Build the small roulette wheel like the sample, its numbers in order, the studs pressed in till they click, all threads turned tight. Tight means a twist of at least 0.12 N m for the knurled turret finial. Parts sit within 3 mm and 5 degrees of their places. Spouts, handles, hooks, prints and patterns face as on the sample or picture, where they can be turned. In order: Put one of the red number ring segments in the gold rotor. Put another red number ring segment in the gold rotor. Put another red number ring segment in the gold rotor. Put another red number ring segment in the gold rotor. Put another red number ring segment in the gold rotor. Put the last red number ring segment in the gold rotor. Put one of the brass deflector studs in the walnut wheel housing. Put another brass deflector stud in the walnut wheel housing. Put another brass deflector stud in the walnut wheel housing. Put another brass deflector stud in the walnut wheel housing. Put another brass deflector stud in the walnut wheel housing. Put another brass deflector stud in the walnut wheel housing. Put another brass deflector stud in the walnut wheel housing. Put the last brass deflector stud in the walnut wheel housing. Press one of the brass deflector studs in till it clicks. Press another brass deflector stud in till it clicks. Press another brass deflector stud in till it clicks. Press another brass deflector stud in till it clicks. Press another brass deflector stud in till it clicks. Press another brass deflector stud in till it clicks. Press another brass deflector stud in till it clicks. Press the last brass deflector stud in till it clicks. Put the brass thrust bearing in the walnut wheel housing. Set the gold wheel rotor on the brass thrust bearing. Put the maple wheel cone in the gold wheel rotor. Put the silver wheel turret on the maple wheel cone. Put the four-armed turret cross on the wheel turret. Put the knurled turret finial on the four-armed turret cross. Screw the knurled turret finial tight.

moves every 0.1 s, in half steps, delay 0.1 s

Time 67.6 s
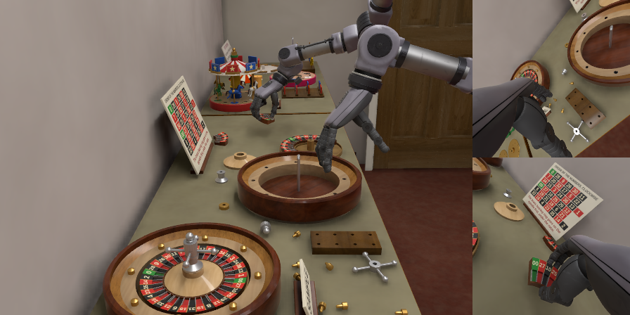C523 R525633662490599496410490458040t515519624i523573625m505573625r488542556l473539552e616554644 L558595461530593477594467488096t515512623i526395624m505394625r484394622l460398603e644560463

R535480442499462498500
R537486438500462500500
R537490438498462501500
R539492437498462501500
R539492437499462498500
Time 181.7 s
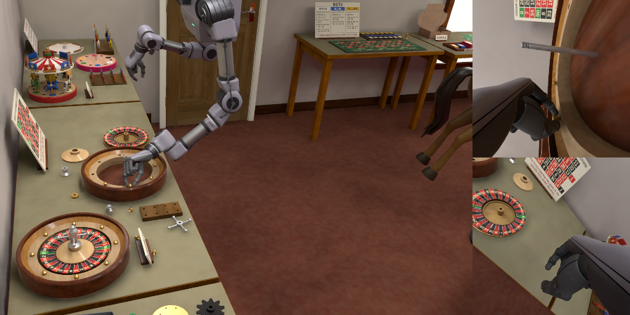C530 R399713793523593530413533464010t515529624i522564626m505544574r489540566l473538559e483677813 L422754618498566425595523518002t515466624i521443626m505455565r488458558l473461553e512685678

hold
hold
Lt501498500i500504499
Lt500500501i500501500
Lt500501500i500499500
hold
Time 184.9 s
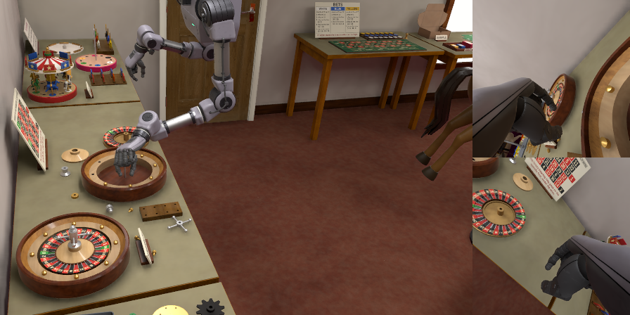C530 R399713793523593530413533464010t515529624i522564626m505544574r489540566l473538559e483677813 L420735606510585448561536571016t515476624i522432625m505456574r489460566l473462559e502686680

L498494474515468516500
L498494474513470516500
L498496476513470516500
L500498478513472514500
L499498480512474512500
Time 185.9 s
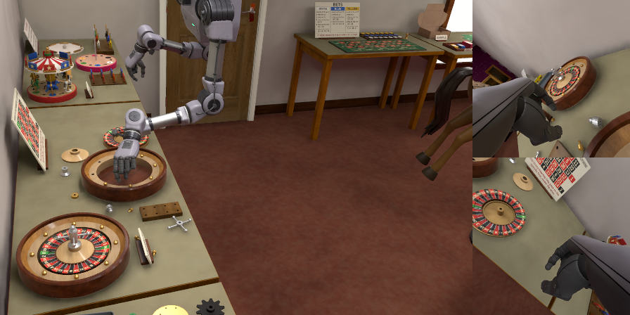C530 R399713793523593530413533464010t515529624i522564626m505544574r489540566l473538559e483677813 L420734597507595470517529594016t515476624i522432625m505456574r489460566l473462559e493686672

hold
hold
hold
B501503503
B506512511
L500500498 B512526522
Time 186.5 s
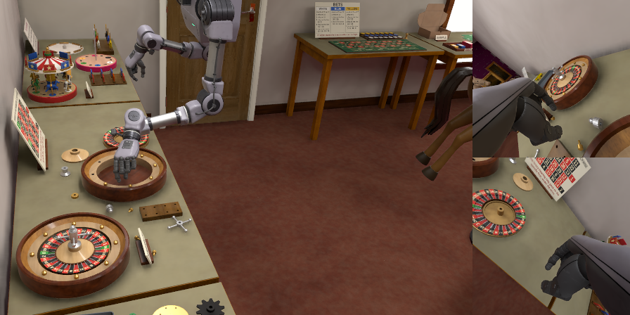C530 R399713792522593530413533464010t515529624i522564626m505544574r489540566l473538559e482677811 L420734597507595471515528595016t515476624i522432625m505456574r489460566l473462559e493686671

B518539532
B522548541
B524554546
B525556548
B523553544
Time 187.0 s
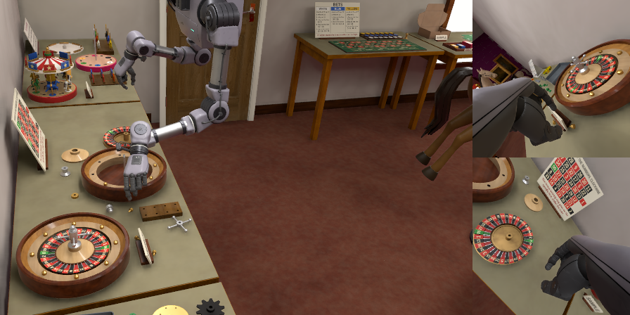C530 R391713755518593533419533452010t515529624i522564626m505544574r489540566l473538559e470677783 L439734563511595472502528596016t515476624i522432625m505456574r489460566l473462559e502686645

B521546539
B516536531
B510522520
B504509509
hold
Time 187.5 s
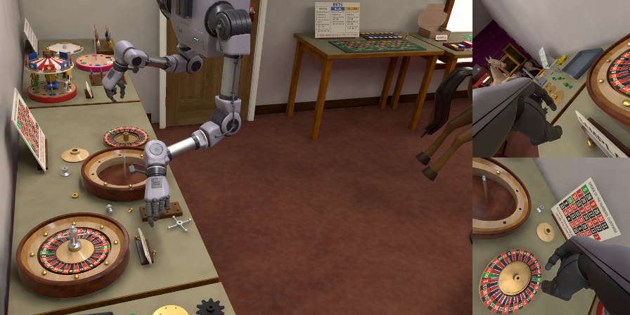C530 R389713722514593535425533443010t515529624i522564626m505544574r489540566l473538559e465677762 L459734537514595473491528596016t515476624i522432625m505456574r489460566l473462559e510686629

hold
hold
hold
hold
hold
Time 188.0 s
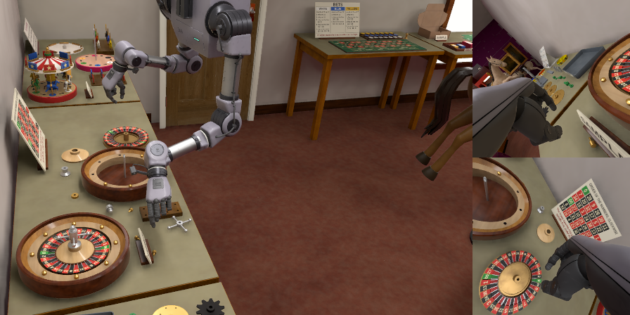C530 R389713723514593535425533443010t515529624i522564626m505544574r489540566l473538559e465677763 L458734538515595473491528596016t515476624i522432625m505456574r489460566l473462559e509686630

L498506500505492503500
L496512503510484509500
L494520503512478512500
L495530505515472514500
L495540505516470513500
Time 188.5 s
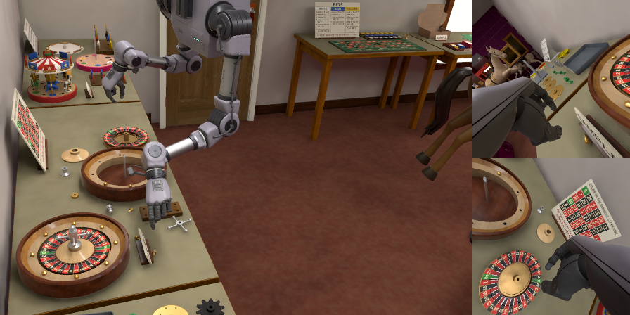C530 R389713723514593535425533443010t515529624i522564626m505544574r489540566l473538559e465677763 L457738539511598481478521595016t515476624i522432625m505456574r489460566l473462559e505686627

L493548507517470515500
L495560505516472513500
L497568505514478510500
L496558503507486507500
L498546502
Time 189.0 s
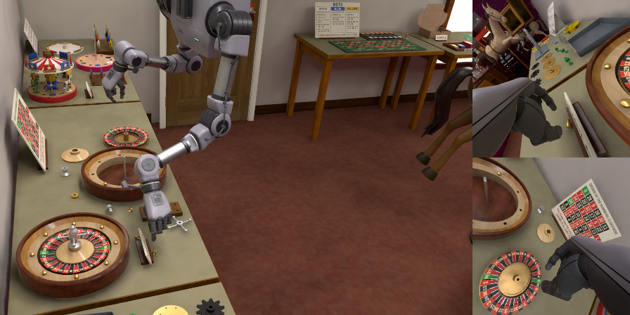C530 R389713723514593535425533443010t515529624i522564626m505544574r489540566l473538559e465677763 L456753541502600497454504589016t515476624i522432625m505456574r489460566l473462559e498684622

L500532500502498502500
L500520500
L500508500
hold
hold
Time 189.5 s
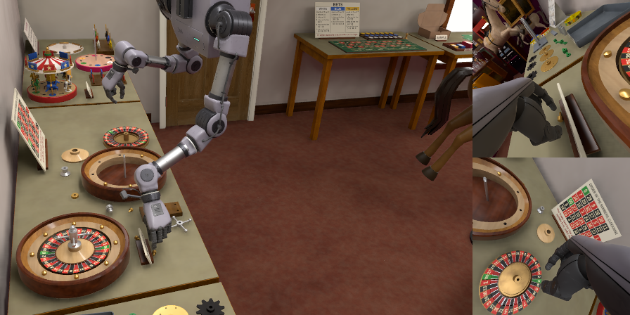C530 R389713723514593535425533443010t515529624i522564626m505544574r489540566l473538559e465677763 L455759541501600498452502588016t515476624i522432625m505456574r489460566l473462559e496684621

hold
hold
L503506493498494500500
L506514487498488500500
L508516485500486500500
L506516487500488500500
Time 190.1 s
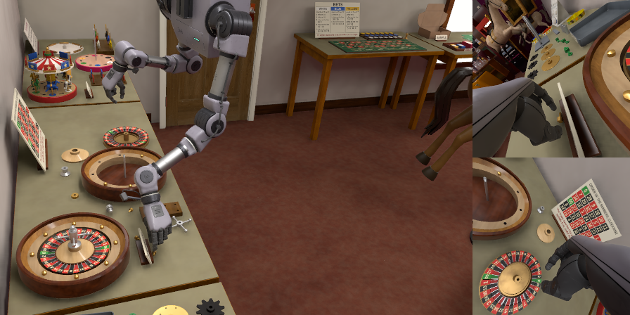C530 R389713723514593535425533443010t515529624i522564626m505544574r489540566l473538559e465677763 L456761540501600497447503585016t515476624i522432625m505456574r489460566l473462559e493683618

L505520493500492500500
L502522498
L502518500
L500514500
Lt501500500
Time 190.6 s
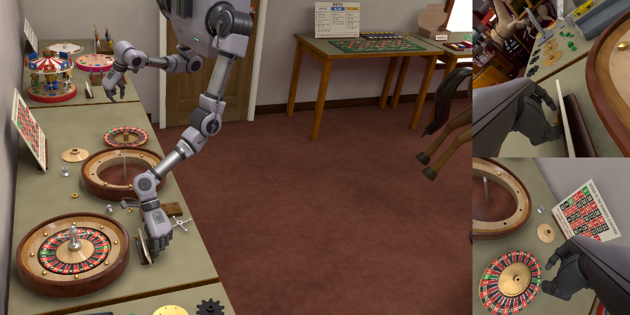C530 R389713723514593535425533443010t515529624i522564626m505544574r489540566l473538559e465677763 L457766538501600498443503582016t514475624i522432625m505456574r489460566l473462559e490681615

hold
L500502500
hold
Lt502501500
Lt502499500i500501500
Lt501495500i500504500
hold
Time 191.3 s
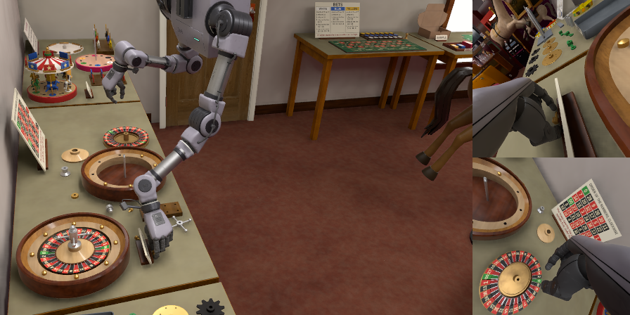C530 R389713723514593535425533443010t515529624i522564626m505544574r489540566l473538559e465677763 L457766538501600498444503583015t514475624i522433625m505456574r489460566l473462559e490681615

Li500504500
Lt501495500i500504500
Lt501494500i499504500
Li499504500
Lt502493499i500501500
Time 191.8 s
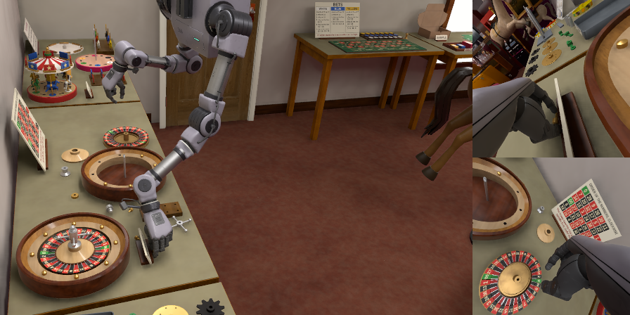C530 R389713723514593535425533443010t515529624i522564626m505544574r489540566l473538559e465677763 L457766538501600498444502583010t513472625i522438626m505456574r489460566l473462559e490681615

Li500503499
Lt502490497i499508497m500500497r500500497l500500498
Lt502490497i499509497
Lt502490497m500500497r500500497l500500497
Lm500500497r500500497
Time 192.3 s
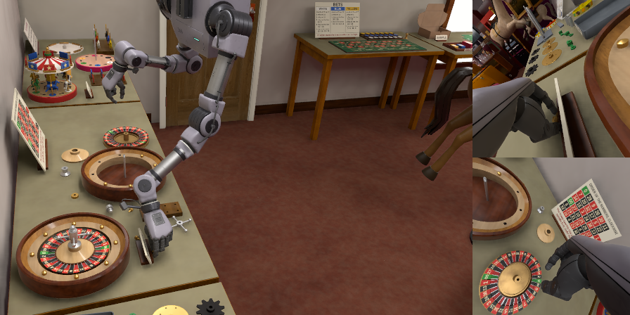C530 R389713723514593535425533443010t515529624i522564626m505544574r489540566l473538559e465677763 L457766538501600498443503582004t513468624i522441625m505456571r489460563l473462557e490681615

Lm500500497l500500498
Lt502493499m500500497r500500497l500500498
L498498498m500500497r500499497l500500498
L498482498m500500497l500499498
L500466500500502500500m500500497r500499497l500499498
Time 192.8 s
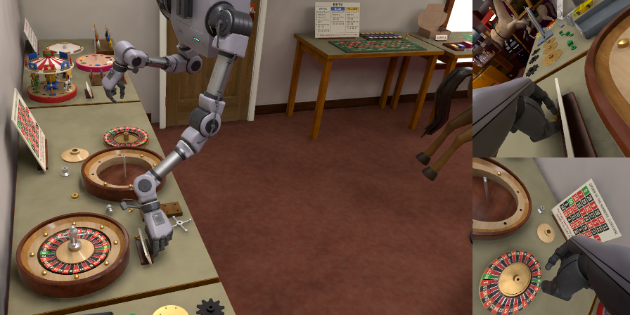C530 R389713723514593535425533443010t515529624i522564626m505544574r489540566l473538559e465677763 L457765538501600497443503582001t514466624i521442625m505456566r488459558l473462554e491682616

L504468499500510500500t501496499m500500497r500499498l500499498
L508480499500522500500t501497499i500505499m500499498
L511490496500530500500t501499500i500502500m500500501r500499501l500499500
L513496496500536500500m500500503r500500502l500500501
L515500495500538500500r500501503l500500502
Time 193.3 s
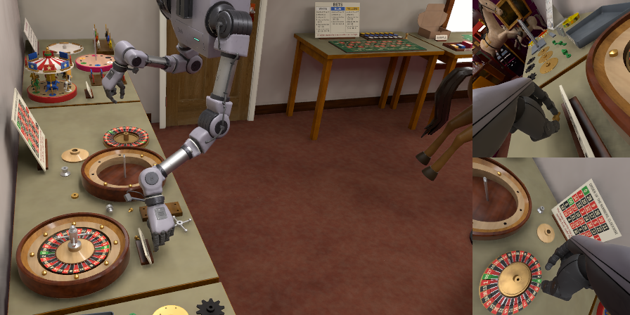C530 R389713723514593535425533443010t515529624i522564626m505544574r489540566l473538559e465677763 L459760537501600497462503592002t514467624i521442625m505456565r488458558l472461552e501684619

L518502497500538500500t500497499i500503499m500500502
L518502497500538500500m500500502
L515502495500536500500r500500501l500500501
L515502495500538500500
L515500495500536500500i500503499
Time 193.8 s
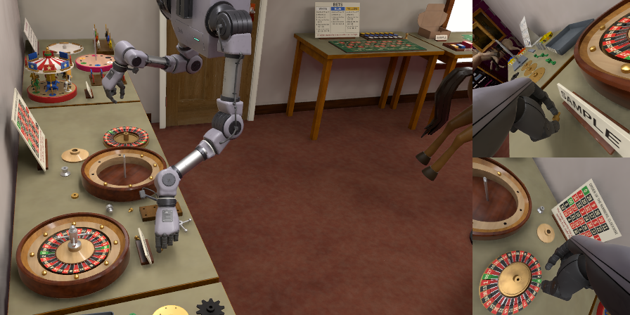C530 R389713723514593535425533443010t515529624i522564626m505544574r489540566l473538559e465677763 L463760536500600497496503600002t514466624i521442625m505456568r488459560l473461554e513685620

L516502497500534500500
L513504496500532502500
L511506496500530502500
L510508498500526500500
L506516499500516500500
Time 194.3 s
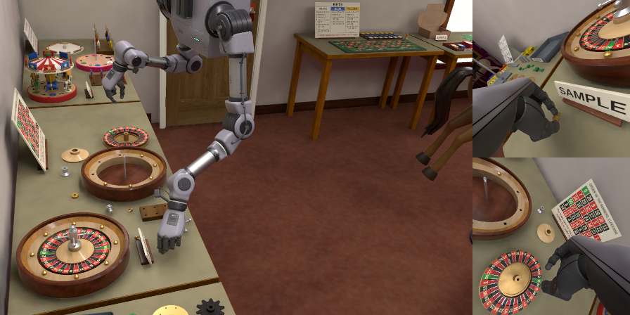C530 R389713723514593535425533443010t515529624i522564626m505544574r489540566l473538559e465677763 L467761536499600497525503597002t514466624i521443625m505456568r488459560l473461555e521684619

L502524500500508500500
L500524500
L498516500
L500508500
hold
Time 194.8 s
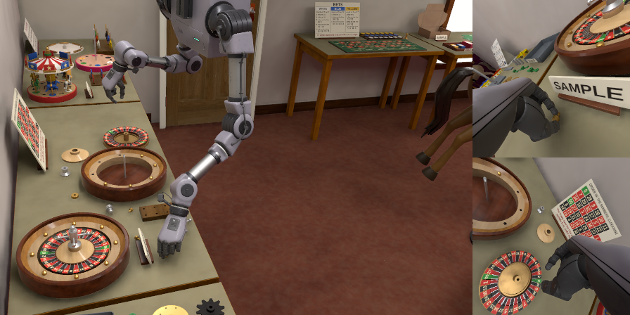C530 R389713723514593535425533443010t515529624i522564626m505544574r489540566l473538559e465677763 L467766535499600497528503596002t513467624i521443625m505456568r488459560l473461555e520684618

Lt501496499i500503499
L500504502t501495499i500504499
Lt501496499i500503499m500500499r500500499
Lt500499500i500501500m500500499r500500499
Lt500501500i500499500m500500501r500500501
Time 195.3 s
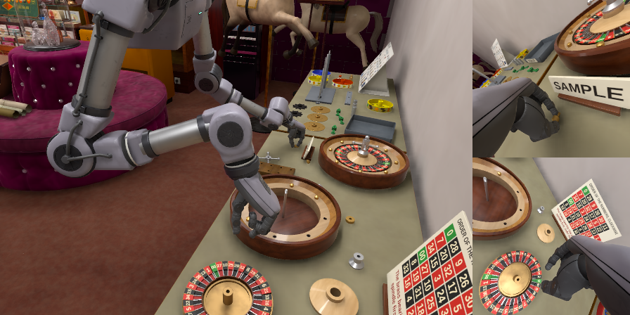C531 R505615367466593483594533493010t515529624i522564626m505544574r489540566l473538559e421579387 L570668559503600502416503447002t513467624i521443625m505456567r488459560l473461555e476586532

Lm500500501r500500501
Lt500501500i500498500
Lt500501500i500498500
Lt500503500i500496500
Lt501507500i501490501m500500502r500500501l500501501
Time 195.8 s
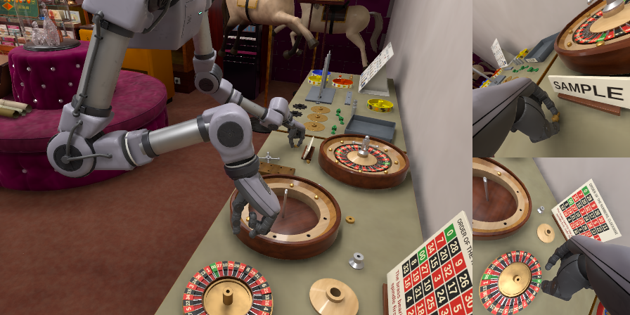C531 R505615367466593483594533493010t515529624i522564626m505544574r489540566l473538559e421579387 L570668559502600501416503446005t513469624i522441624m505456568r488459561l473461555e476586532

Li501488501m500501504r500501503l500501503
Lt502505501m500501504r500501504l500501504
Lt501504500i500498500m500500503r500501504
Lt502503500m500500502
Lt501503500l500500501
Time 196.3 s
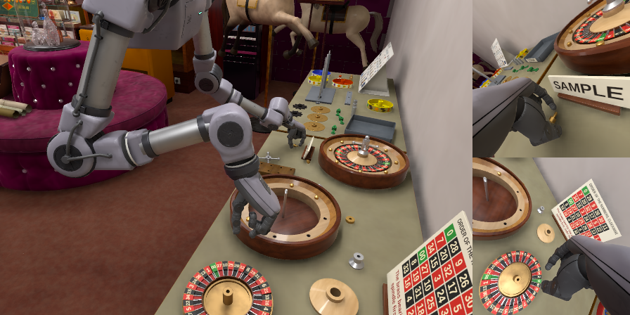C531 R505615367466593483594533493010t515529624i522564626m505544574r489540566l473538559e421579387 L570668559502600501416503446017t515476624i522431625m505457573r489460565l473462559e476586532

Lm500500501
hold
Lt500501501
hold
L500498500t500500501
L500480500t500496500i500503500
L500464500498498499500t500494499
L499468502495492496500t500490497i499508498m500500497r500500497l500500497
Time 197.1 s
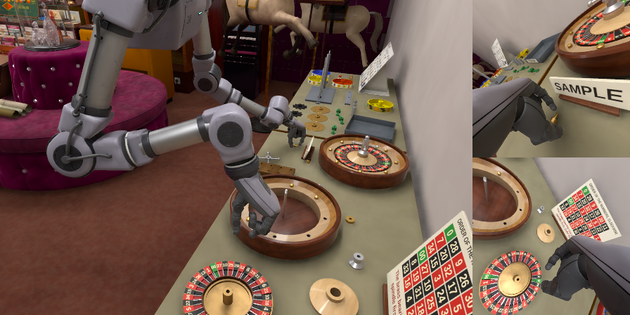C531 R505615367466593483594533493010t515529624i522564626m505544574r489540566l473538559e421579387 L570664559503600501416503446014t515474625i522433625m505457574r489460566l473462559e474585533

L497484500492484494500t500499500i500500501m500500501r500500501l500500501
L497494500489480491500t500500501i500500501m500500501r500500501l500500501
L498496499489480491500t500497500i500503500m500500499r500499500l500500501
L497498500492482491500t500502500i500499500m500500501r500500501l500500501
L497498500493482492500i500498500m500500501
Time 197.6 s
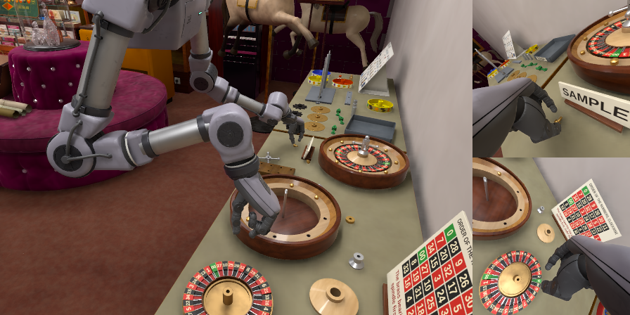C531 R505615367466593483594533493010t515529624i522564626m505544574r489540566l473538559e421579387 L570662559510599494426504433007t515469624i522437625m505457573r489460565l473462559e471585533

L496500499491482492500r500500501
L497498500491482492500i500499500
L497500500492484494500l500500499
L498500499492484494500
L497500497492484494500
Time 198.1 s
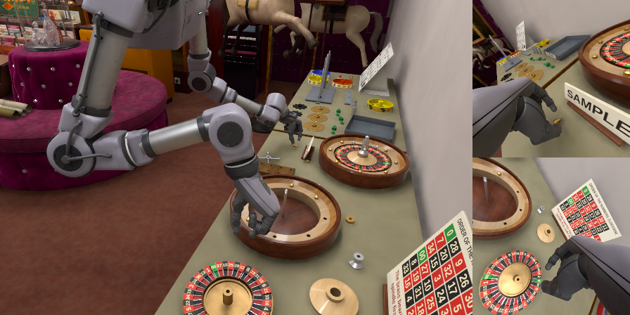C531 R505615367466593483594533493010t515529624i522564626m505544574r489540566l473538559e421579387 L569662558518598488438502422012t515473624i522434626m505457575r489460566l473462559e470585533

L496498499493484492500
L497500500493484492500
L498500499492484494500
L497500497492486494500
L497500497494486495500
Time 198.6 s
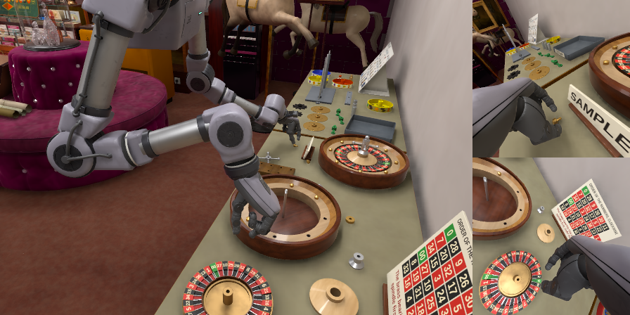C531 R505615367466593483594533493010t515529624i522564626m505544574r489540566l473538559e421579387 L569661558526595485450500414012t515473624i522434626m505457575r489460566l473462559e468586532

L496500499494486495500
L498500499494488495500
L497500500492488494500
L497500500494486495500
L498500499494486495500
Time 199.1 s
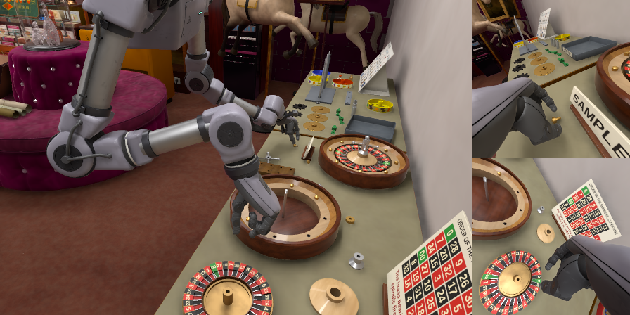C531 R505615367466593483594533493010t515529624i522564626m505544574r489540566l473538559e421579387 L568661558533593483461497408012t515473624i522434626m505457575r489460566l473462559e467586532

L500500497495488493500
L498500499495490493500
L497502500494488495500
L497500500494488495500
L498500499495488496500
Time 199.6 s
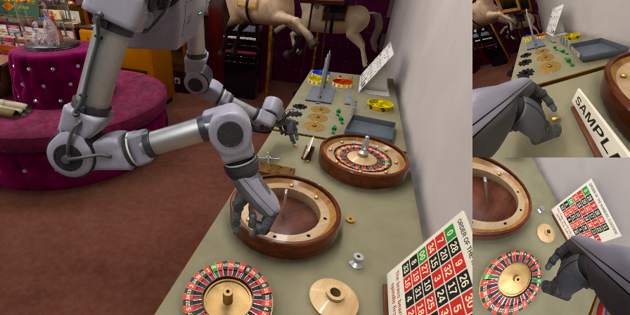C531 R505615367466593483594533493010t515529624i522564626m505544574r489540566l473538559e421579387 L568661557540590482471494404012t515473624i522434626m505457575r489460566l473462559e467586531

L498500499495488496500
L498502499494490495500
L498502499494490495500
L497502500495490496500
L500502500497492497500
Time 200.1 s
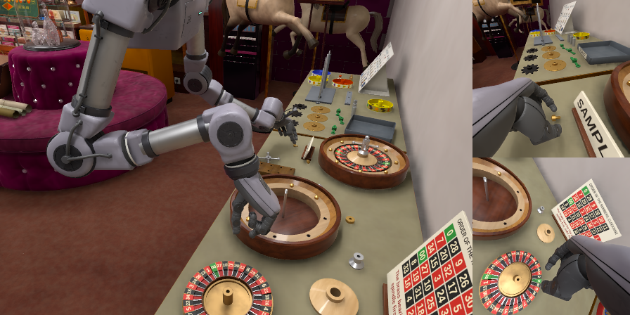C531 R505615367466593483594533493010t515529624i522564626m505544574r489540566l473538559e421579387 L567661557545588482480490402012t515473624i522434626m505457575r489460566l473462559e466586530

L500502500497494497500
hold
hold
hold
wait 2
L501512511500502500500
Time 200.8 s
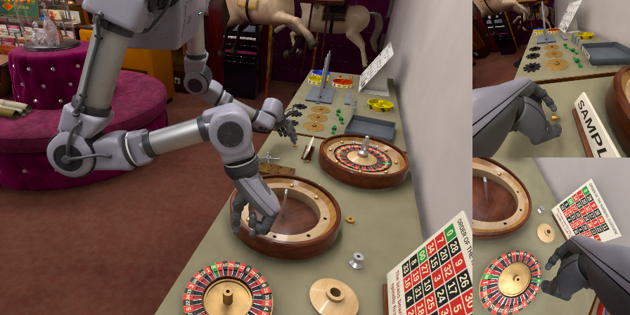C531 R505615367466593483594533493010t515529624i522564626m505544574r489540566l473538559e421579387 L568661557546587482483489402012t515473624i522434626m505457575r489460566l473462559e466586530

L502524523
L504528521500502500500
L502526510
L500522503
L500516500
